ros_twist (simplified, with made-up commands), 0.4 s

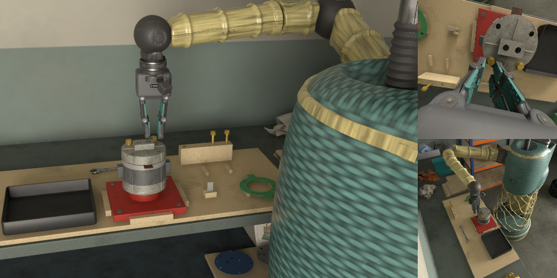R 671 -57 182, 0 0 -100, 55 84 0, 19. Base. Camera -247 658 642, 66 -65 -38, -69 -72 3

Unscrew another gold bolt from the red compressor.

twist: {linear: {x: -0.034, y: -0.021, z: -0.001}, angular: {x: 0.01, y: 0.01, z: -1.88}}
gripper: {position: 0.019}
cmd_vel: {linear: {x: 0.000, y: 0.000}, angular: {z: 0.000}}
